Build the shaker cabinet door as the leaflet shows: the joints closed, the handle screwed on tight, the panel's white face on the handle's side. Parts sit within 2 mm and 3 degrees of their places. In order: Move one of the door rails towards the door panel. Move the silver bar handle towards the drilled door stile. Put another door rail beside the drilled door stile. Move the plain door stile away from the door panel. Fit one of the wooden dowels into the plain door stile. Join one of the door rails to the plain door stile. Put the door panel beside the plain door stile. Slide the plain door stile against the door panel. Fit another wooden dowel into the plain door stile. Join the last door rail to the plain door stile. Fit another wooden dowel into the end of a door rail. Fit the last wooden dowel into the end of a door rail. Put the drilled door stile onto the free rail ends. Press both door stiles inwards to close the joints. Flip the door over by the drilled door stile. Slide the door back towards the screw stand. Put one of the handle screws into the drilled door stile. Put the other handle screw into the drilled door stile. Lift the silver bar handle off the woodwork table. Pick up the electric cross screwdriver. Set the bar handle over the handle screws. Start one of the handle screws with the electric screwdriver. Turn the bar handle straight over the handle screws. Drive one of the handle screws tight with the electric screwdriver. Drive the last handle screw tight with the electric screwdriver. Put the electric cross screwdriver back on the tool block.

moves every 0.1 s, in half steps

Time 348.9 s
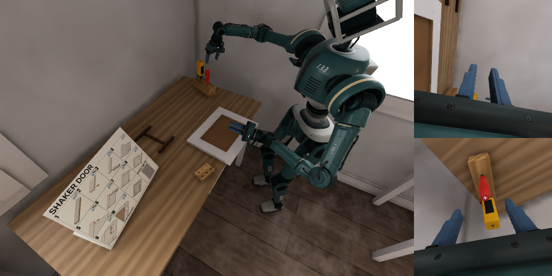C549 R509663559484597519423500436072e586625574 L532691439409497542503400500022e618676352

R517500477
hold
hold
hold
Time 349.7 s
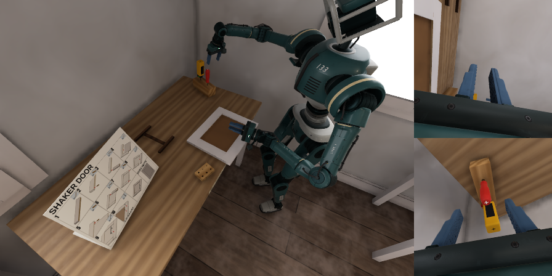C549 R510664557485597519423500436072e587625575 L532691439409497542503400500022e618676352

hold
hold
hold
hold
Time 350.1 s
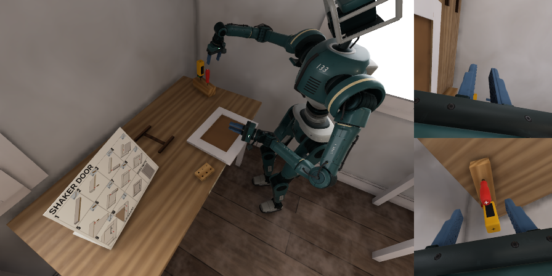C549 R510664557485597519423500436072e587625575 L532691439409497542503400500022e618676352

done
